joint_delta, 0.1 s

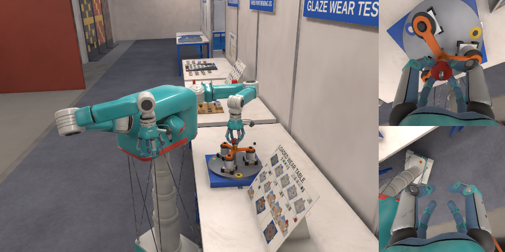R joints 98 90 -69 121 -62 98 -12, 342 -330 333, 0 0 -100, -40 -92 0, 38, tips 0 -26 123, 26 0 123, 0 26 123, -25 0 123. L joints 76 64 -63 126 -85 93 51, 360 217 190, -1 2 -100, 89 -46 -2, 35, tips 0 24 122, 24 0 122, 0 -25 122, -24 0 122. Torso joints 493. Base. Camera 1217 -1003 897, -64 66 -38, 73 69 -4

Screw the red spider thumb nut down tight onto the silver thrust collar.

R499499500500499499500499t500501500i500500500m500500500r500500500 L498501502498500502196485t500484493i474500487m500526487r526500486 B500500500
